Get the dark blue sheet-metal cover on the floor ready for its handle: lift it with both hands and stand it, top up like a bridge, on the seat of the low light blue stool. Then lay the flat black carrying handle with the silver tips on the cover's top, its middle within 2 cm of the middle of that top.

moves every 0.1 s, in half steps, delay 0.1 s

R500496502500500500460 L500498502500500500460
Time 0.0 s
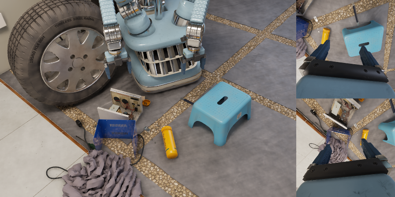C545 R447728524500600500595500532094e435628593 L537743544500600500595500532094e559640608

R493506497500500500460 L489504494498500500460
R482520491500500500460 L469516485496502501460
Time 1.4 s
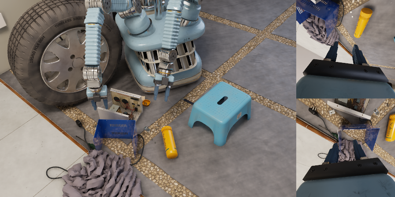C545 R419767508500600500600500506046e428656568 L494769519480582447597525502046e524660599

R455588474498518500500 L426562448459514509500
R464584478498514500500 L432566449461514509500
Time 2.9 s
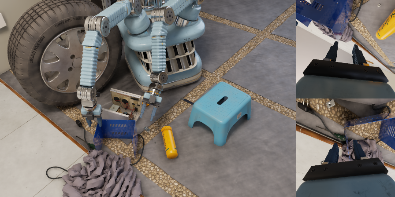C545 R408793502500600499600500492046e424680560 L474789504466558426594530481046e503695600

hold
hold
R502514502
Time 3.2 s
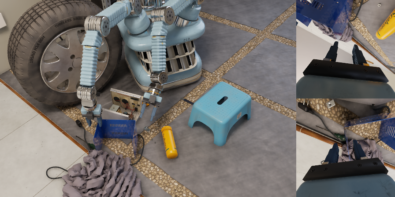C545 R408793502500600499600500492046e424680560 L474789504466558426594530481046e503694600

R502532502
R503554504
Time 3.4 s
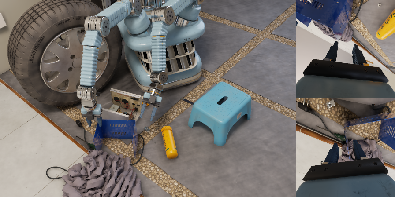C545 R408793502500600499600500492046e424681560 L474789504466558426594530481046e503694600

R502560502
R503556504
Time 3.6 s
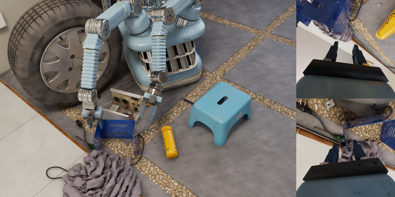C545 R409798502500600499600500492046e424685559 L474789504466558426594530481046e503694600

R502540502
R502518502
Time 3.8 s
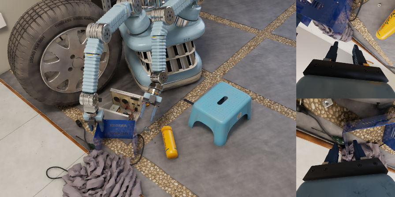C545 R409805502500600499600500492046e424690558 L474789504466558426594530481046e503694600

hold
hold
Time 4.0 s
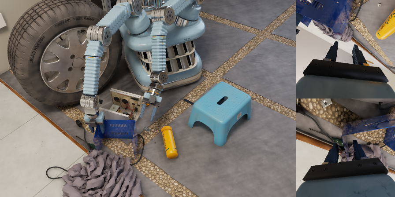C545 R409808502500600499600500492046e424692558 L474789504466558426594530481046e503694600

R500496500
hold
R500496500500500500460
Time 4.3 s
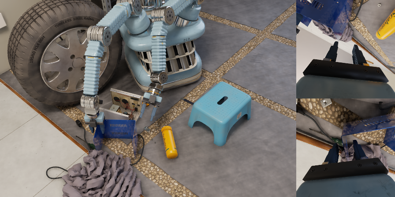C545 R409808502500600499600500492046e424692558 L474789504466558426594530481046e503694600

R500496502500500500460
R500496502500500500461
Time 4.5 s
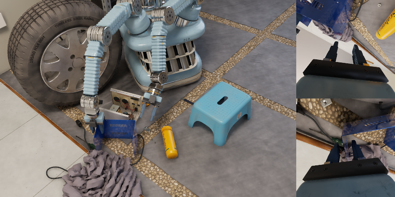C545 R409808502500600499600500492032e424693558 L474789504466558426594530481046e503694600

hold
hold
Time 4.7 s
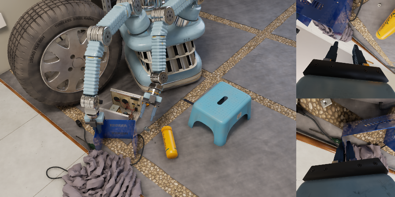C545 R409808502500600499600500492006e424693558 L474789504466558426594530481046e503694600

hold
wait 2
R504488511495504505500
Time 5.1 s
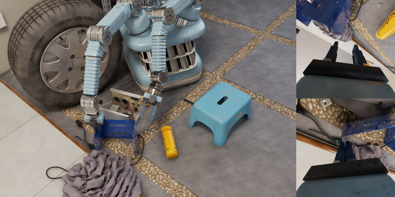C545 R409808502500600499600500492006e424693558 L474789504466558426594530481046e503694600

R509480525490508510500
R517468540484512515500
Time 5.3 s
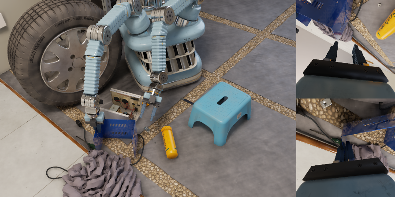C545 R409807503499600497599501490006e425691558 L474789504466558426594530481046e503694600

R523462549481514520500
R531456549482512524500
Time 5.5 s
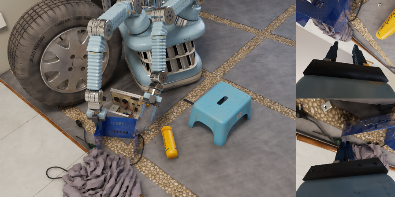C545 R411804507493599492599506485006e427684558 L474789504466558426594530481046e503695600

R536452544483510528500
R541452533485504529500
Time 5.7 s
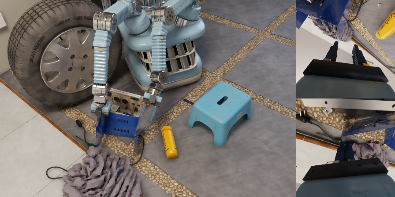C545 R414801512485598485597512480006e435675558 L474789504466558426594530481046e503695600

R543454523487498529500 L500498500
R537462512492494524500 L496512499
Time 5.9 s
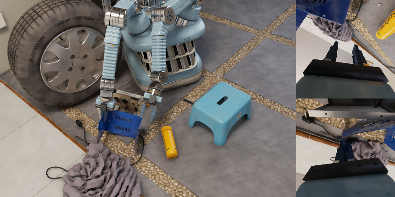C545 R417797514478596481596518478006e448669557 L474789504466558426594530481046e503695600

R530474507497490519500 L491528494
R517486505500490510500 L484546491
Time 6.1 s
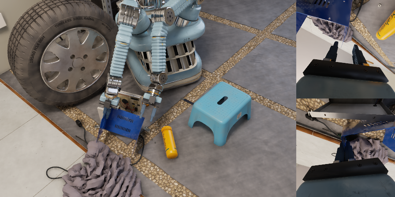C545 R420793515468592477593527476006e462668558 L474791504466558426593530481046e503696600

L482554489
L482550491
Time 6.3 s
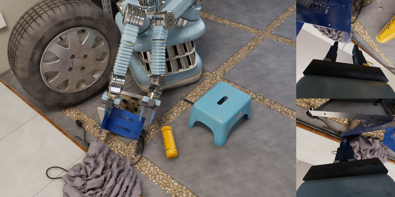C545 R422792515465590475593529477006e469669558 L472794503466558426594530481046e503701600

L486536492
L491518496
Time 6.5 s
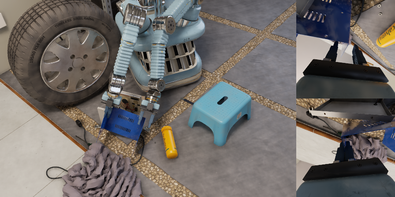C545 R422792515465590475593529477006e469669558 L470801502466558426594530481046e504708600

hold
hold
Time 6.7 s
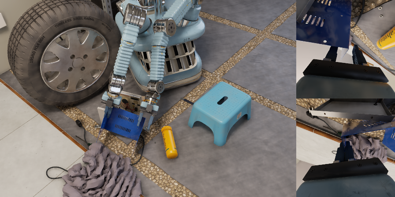C545 R422792515465590475593529477006e469669558 L470803501466558426594530481046e505712600

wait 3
R505498507
hold
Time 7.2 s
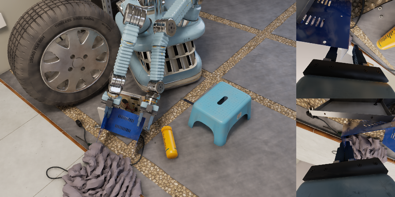C545 R422792515465590475593529477006e469669558 L470803501466558426594530481046e505712600

hold
R503498504504494499500 L497494494496504501460
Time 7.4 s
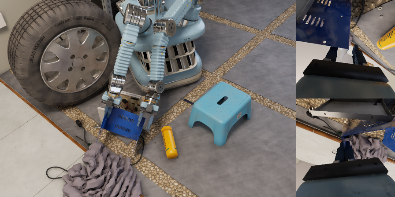C545 R422792515465590475593530477006e470669558 L470803501466558426594530481046e505712600

R502498502502498500500 L496492487492508501460e511520496
L496494489494508501463e510520498
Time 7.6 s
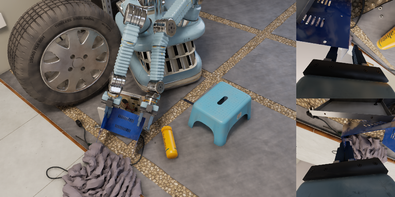C545 R422792515465590475593530477006e470669558 L469803501466558426593530481044e505712600

R502498502500500500500 Le506510499
hold
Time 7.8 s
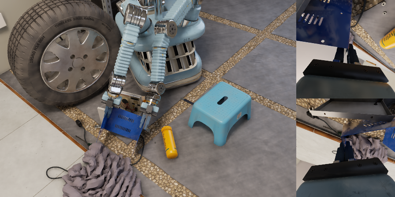C545 R422792515464590475592530476006e470669558 L469802500463555425593530476009e506714599

hold
hold
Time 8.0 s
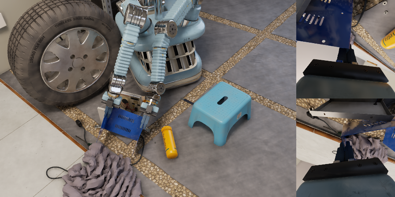C545 R422792515464590475592530476006e470669558 L469802500463555425592530476006e506714599

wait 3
L502500500
hold
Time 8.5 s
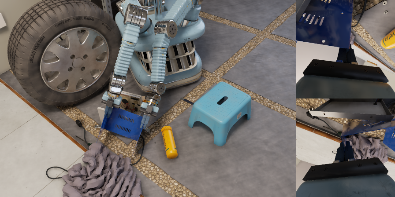C545 R422792515464590475592530475006e470669558 L469802500463555425592530475006e506714599

hold
R500472502500498500500 L500476500
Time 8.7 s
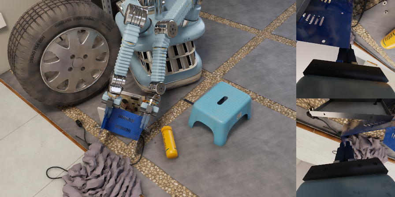C545 R422792515464590475592530475006e470669558 L469802500462555425592530475006e506714599

R502446502500500500500 L500448502500500500500
R500408500 L500408500
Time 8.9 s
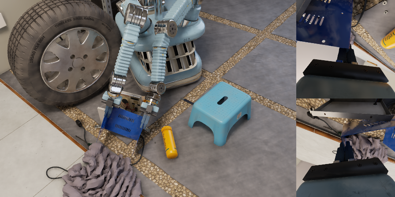C545 R422790515464590475592530475006e471668559 L469801500462555425592530476006e506714599

R502386500 L500386500
R505374503 L504374501
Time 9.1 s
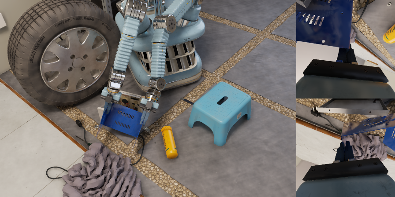C545 R422781515464590475592530475006e471662561 L469792500462555425592530475006e505706599

R514378512499502496500 L513374506500502498500e507382505
R534402529500512488500 L530384511500512488500e529382501
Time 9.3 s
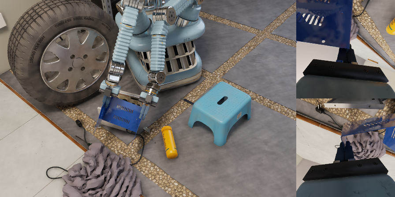C545 R423770515464590475592530475006e470653566 L469781500462555425592530475006e504694599

R553428545500522480500 L545396512502522479500e554386494
R567454555501528473500 L555414511503528473500e577400486
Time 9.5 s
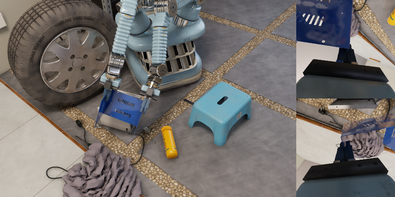C545 R426761519467592477592526471006e469644572 L472770501461557427592526471006e506683599

R571470556501530471500 L553428511503530471500
R577482557501530469500 L553440513503530471500
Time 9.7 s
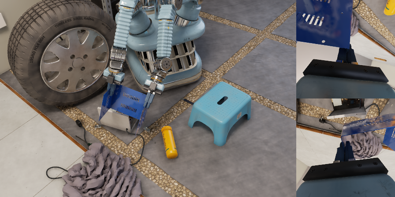C545 R432758524473594481591518462006e468638577 L477763502459561432591518462006e513672598

R581484557501530469500 L553446515505530471500
R583486554501528473500 L553454515503528473500
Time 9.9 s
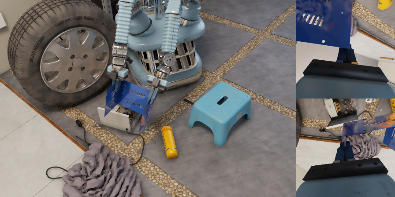C545 R439757530480597484588510453006e466634581 L482758503459566437588510453006e522665597

R581486544500524476500 L551456511500524476500e685502469
R581488542500522476500 L553458511500522478500e671524478
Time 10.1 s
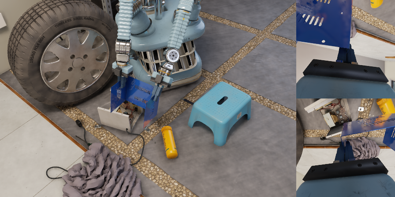C545 R447756535487598486584504445006e466631585 L487754505459570441584503445006e536661594

R596488546501526473500 L559456512500526476500
R609490554503530471500 L566456515501530473500
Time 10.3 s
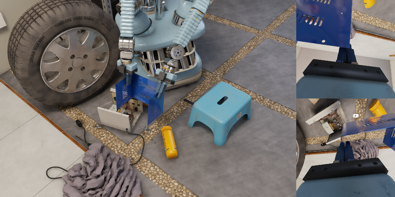C545 R455755539493599487579498439006e465629588 L492750506461574445580497439006e554663592

R622492555503532469500 L570460516499532474500
R623492553502530467500 L568464516501532473500
